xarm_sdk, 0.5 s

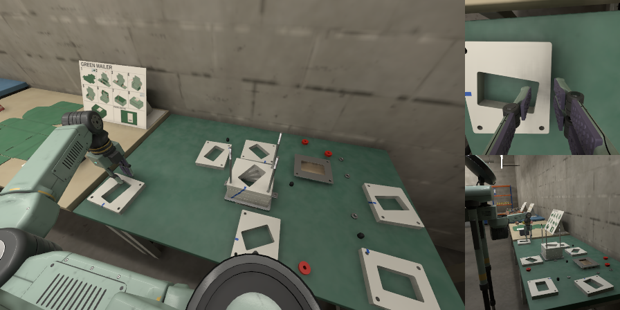R 500 548 46, 0 0 -100, 100 -6 0, 32. Base. Camera 234 23 570, 67 20 -71, 28 -96 0
arm.set_servo_cartesian([499.7, 547.7, 45.5, -179.9, -0.2, 86.3])
arm.set_gripper_position(226)
base.move(0.0, 0.0, 0.0)

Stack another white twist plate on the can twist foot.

arm.set_servo_cartesian([501.3, 546.1, 24.8, -179.9, -0.3, 85.8])
base.move(-0.1, 0.0, 0.0)
